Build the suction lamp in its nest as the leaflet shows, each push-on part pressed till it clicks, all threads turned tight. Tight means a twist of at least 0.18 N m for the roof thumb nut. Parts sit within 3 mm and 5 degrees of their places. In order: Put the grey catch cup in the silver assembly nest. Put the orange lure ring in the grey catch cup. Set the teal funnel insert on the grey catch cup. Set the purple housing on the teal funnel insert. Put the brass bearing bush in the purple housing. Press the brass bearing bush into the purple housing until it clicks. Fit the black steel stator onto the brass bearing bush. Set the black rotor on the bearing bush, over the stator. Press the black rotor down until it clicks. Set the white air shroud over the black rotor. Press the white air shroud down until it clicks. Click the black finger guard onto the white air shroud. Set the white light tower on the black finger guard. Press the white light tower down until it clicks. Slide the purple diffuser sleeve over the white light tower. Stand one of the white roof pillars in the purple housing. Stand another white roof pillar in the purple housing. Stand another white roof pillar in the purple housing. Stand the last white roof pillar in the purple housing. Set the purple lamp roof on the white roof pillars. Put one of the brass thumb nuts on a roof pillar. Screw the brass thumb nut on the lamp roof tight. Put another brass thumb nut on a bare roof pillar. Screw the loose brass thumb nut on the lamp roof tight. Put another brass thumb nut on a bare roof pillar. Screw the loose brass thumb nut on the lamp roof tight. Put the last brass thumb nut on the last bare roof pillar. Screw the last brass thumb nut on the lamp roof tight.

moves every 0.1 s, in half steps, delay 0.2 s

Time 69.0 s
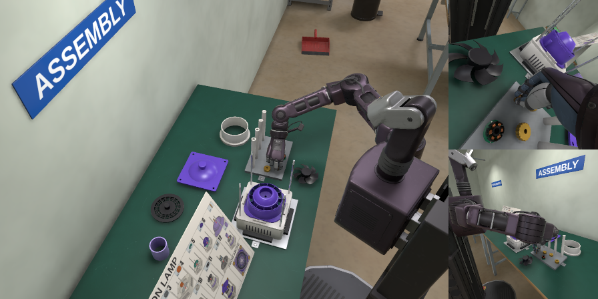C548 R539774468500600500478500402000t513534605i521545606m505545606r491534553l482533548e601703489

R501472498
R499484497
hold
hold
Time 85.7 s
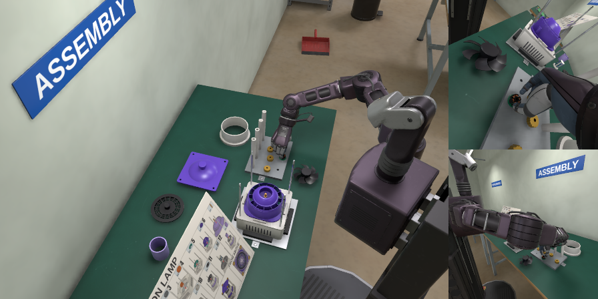C548 R545773483500600500454500411011t513523604i513557606m505536563r492534556l482533550e611701490

Rt500504501i500494500
R499498497
Rt500504500
Rt500504498i501495498m500500499r500500499
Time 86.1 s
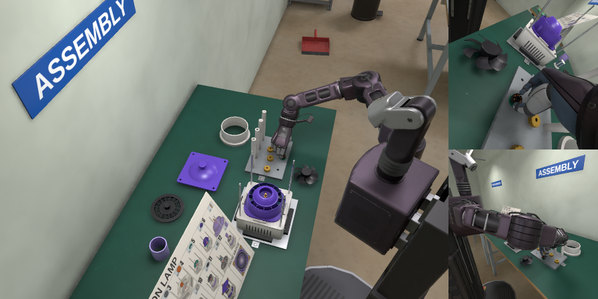C548 R545774483500600500454500411009t513524605i513555606m505536563r492534556l482533550e611702490

Rt500507497i501492497m500500497r500500498l500500498
Rt500508498i501491497r500500497l501500498
Rt500505499m500500497l501500498
Rm500500497r500500498l501500498
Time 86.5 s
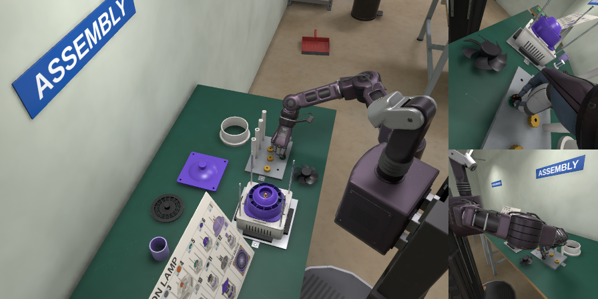C548 R545773483500600500454500411003t513528603i513549604m505537561r492534554l482533549e611702490

Rr500500498l500500498
Rm500500497r500500498l500500498
Rr500500498
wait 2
R501494498m500500499r500501499l500501499
R501486498
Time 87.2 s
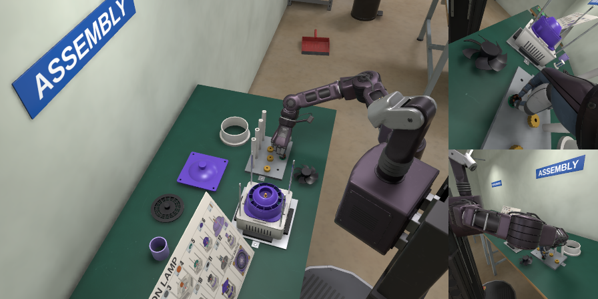C548 R545773483500600500454500411003t513528604i513549605m505537556r492533550l482533546e611701490

R499476497t500504499i500496499
R499470497t500503500i500497500r499501500
R499478497m500500501
Rr500500501l500500501
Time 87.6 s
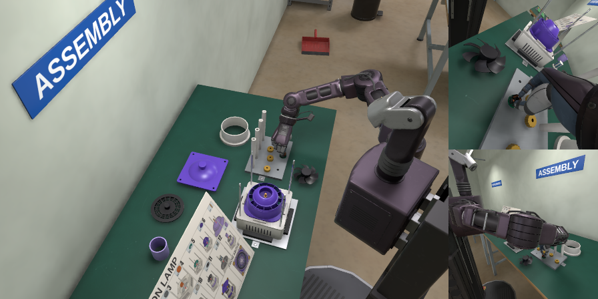C548 R545770483500600500454500411003t513528604i513549605m505537555r492534549l482534545e612700490

hold
Rm500500501
R499496497
R499482497e504484500
R500464496
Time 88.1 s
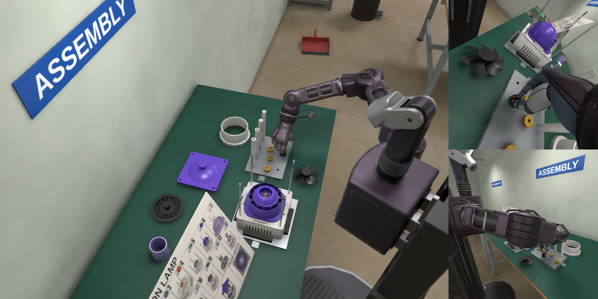C548 R545768483500600500454500411002t513528604i513549605m505537556r492535550l482534546e612699490

R498436490
R495412484
R489404470501496498500e505452498
R483408453499494497500e495452497
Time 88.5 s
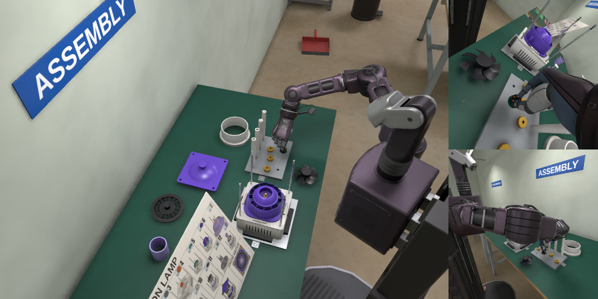C548 R545760482500600500454500411002t513528604i513549605m505537557r492535550l482534546e614695490

R478418437498492499500e484456496
R474428424498492499500e479466496
R470440418499492497500e469470495
R468450412498490499500e459466493
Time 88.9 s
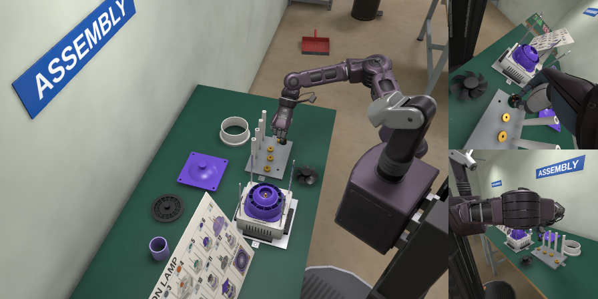C548 R541741473500600500457500410002t513528604i513549605m505537557r492535550l482534546e613685490

R466454407498488499500
R465454406498490499500
R466456409498490499500
R468458408498490499500e439466478
